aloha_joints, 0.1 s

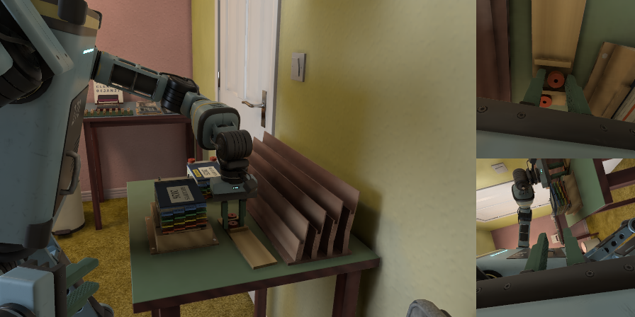R joints 44 109 -107 116 19 68 -81, 141 -384 161, 44 88 -16, -7 -15 -99, 24. L joints 85 5 -99 79 -108 76 -13, 439 -29 23, 0 0 -100, -100 0 0, 32. Torso joints 486. Base. Camera 224 -837 470, 25 92 -31, 96 -26 2
[1.490, 0.092, -1.723, 1.372, -1.882, 1.332, -0.229, 0.29, 0.761, 1.907, -1.872, 2.017, 0.337, 1.196, -1.414, 0.22, 0.486, 0.000, 0.000, 0.000]

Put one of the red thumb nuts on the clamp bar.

[1.490, 0.092, -1.723, 1.372, -1.881, 1.332, -0.228, 0.17, 0.761, 1.907, -1.872, 2.017, 0.337, 1.196, -1.414, 0.22, 0.486, 0.000, 0.000, 0.000]
